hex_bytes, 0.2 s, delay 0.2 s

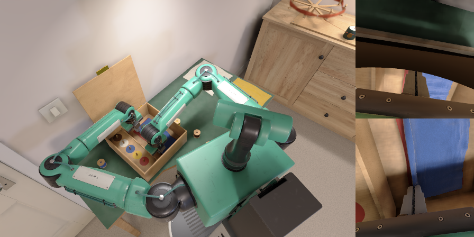R -113 977 482, 9 99 10, 65 -14 75, 2. L -248 972 614, 9 99 11, 65 -14 75, 2. Base. Camera 1019, -2 82 58, 100 2 0

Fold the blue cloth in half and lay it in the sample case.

800800800800800800FFF7FB7FC806800800800FFF800800800
